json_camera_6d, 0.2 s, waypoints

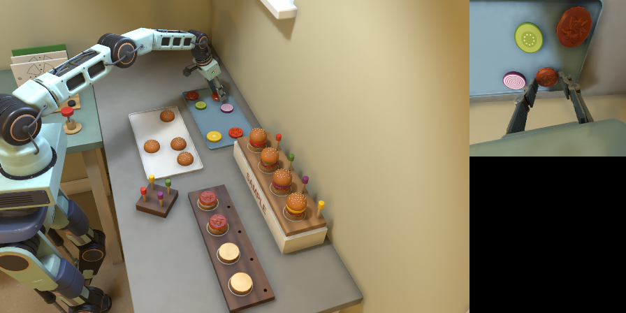R -71 -264 1742, 24 55 80, -58 -58 57, 52. Base. Camera 1044, 4 -73 -69
{"arm": {"position": [-0.071, -0.264, 1.742], "rotation": [-0.778, 0.602, -0.182, -0.582, -0.579, 0.571], "gripper": 0.052}, "base": [0.000, 0.000, 0.000]}

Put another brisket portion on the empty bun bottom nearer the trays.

{"arm": {"position": [-0.070, -0.279, 1.715], "rotation": [-0.777, 0.602, -0.182, -0.582, -0.579, 0.570], "gripper": 0.051}, "base": [0.000, 0.000, 0.000]}
